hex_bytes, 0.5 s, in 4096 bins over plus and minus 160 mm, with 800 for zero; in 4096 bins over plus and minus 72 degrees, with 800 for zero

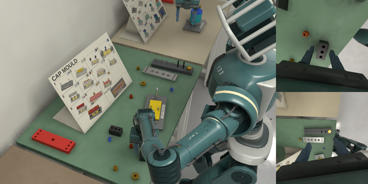R 247 745 1362, 0 100 0, 99 0 -15, 70. L 31 1013 740, -1 100 0, 99 0 -14, 50. Base. Camera 1046, 0 68 74, 100 -1 0

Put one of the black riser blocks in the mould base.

8008008008008008005DE7FF7FD84C7F2801801E93800800800
